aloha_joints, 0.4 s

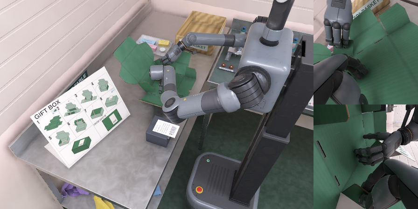R joints -3 48 -10 106 78 -42 -100, 565 -301 68, 72 -4 -69, 5 100 -1, 0, tips 16 36 123, 24 50 125, 6 51 124, -13 51 121. L joints 52 16 -73 76 60 -42 -10, 523 -148 17, 1 -1 -100, -24 97 -1, 80, tips 16 4 123, 28 -93 125, 6 -93 124, -17 -95 121. Torso joints 739. Base. Camera 125 924 1099, 25 -63 -74, -93 -37 0
[0.900, 0.278, -1.266, 1.335, 1.049, -0.732, -0.173, 0.84, 0.016, 0.004, 0.123, 0.028, -0.093, 0.125, 0.006, -0.093, 0.124, -0.017, -0.095, 0.121, -0.046, 0.832, -0.182, 1.850, 1.361, -0.734, -1.746, 0.00, 0.016, 0.036, 0.123, 0.024, 0.050, 0.125, 0.006, 0.051, 0.124, -0.013, 0.051, 0.121, 0.739, 0.000, 0.000, 0.000]

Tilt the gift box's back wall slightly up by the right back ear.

[0.886, 0.261, -1.276, 1.283, 1.072, -0.704, -0.213, 0.81, 0.017, -0.001, 0.124, 0.028, -0.094, 0.125, 0.006, -0.095, 0.125, -0.017, -0.095, 0.121, -0.215, 0.794, -0.146, 1.917, 1.413, -0.605, -1.957, 0.00, 0.020, 0.049, 0.118, 0.023, 0.042, 0.122, 0.006, 0.049, 0.123, -0.013, 0.050, 0.121, 0.738, 0.000, 0.000, 0.000]
